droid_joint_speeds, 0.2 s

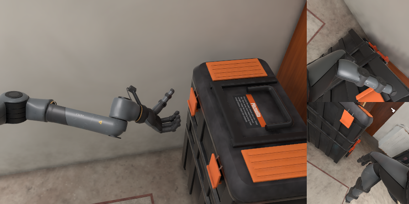R joints 46 47 -36 119 39 -94 57, 592 -132 503, 0 0 -100, 100 0 0, 96, tips 17 -13 122, 29 106 124, 6 107 125, -18 107 121. L joints 44 51 -45 73 32 -31 -139, 822 355 449, 99 -6 11, -11 1 99, 48, tips 72 25 104, 23 -38 110, 6 -41 109, -12 -41 108. Torso joints 114. Camera 587 -332 1268, 14 68 -72, 98 -19 1

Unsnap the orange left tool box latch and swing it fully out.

[0.00, 0.00, 0.00, 0.00, 0.00, 0.00, 0.00, 0.00, 0.000, 0.000, 0.000, 0.000, 0.000, 0.000, 0.000, 0.000, 0.000, 0.000, 0.000, 0.000, 0.52, -0.17, -0.25, -0.55, 0.52, -0.03, -0.38, 0.50, 0.000, 0.000, 0.000, 0.000, 0.000, 0.000, 0.000, 0.000, 0.000, 0.000, 0.000, 0.000, 0.000]
